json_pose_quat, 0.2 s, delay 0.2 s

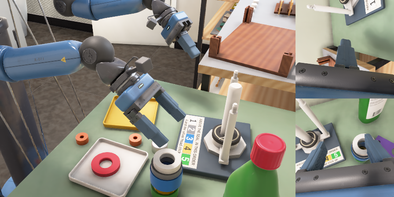R 554 -226 1004, 78 -17 -60, -22 -98 0, 83. L 555 108 1021, 70 -45 -56, -47 30 -83, 0. Base. Camera 644 -693 1418, -23 78 -58, 96 28 -1
{"right": {"position": [0.554, -0.226, 1.004], "rotation": [0.049, 0.890, -0.097, 0.443], "gripper": 0.083}, "left": {"position": [0.555, 0.108, 1.021], "rotation": [0.223, -0.424, 0.775, -0.412], "gripper": 0.000}, "base": [0.000, 0.000, 0.000]}

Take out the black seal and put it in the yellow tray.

{"right": {"position": [0.590, -0.147, 0.989], "rotation": [0.022, 0.893, -0.043, 0.448]}, "left": {"position": [0.555, 0.108, 1.020]}}
